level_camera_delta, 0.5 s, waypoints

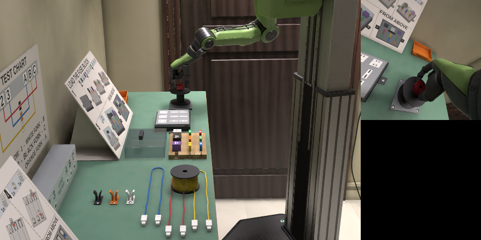R -15 633 1974, 1 100 0, -96 0 28, 12, tips 2 27 124, 28 64 125, 6 44 70, -11 41 62. Base. Camera 1527, -1 37 93, 100 2 0

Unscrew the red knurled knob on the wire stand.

R500500500500500500498t493501500i506502500m500500500r500500499 B500500500
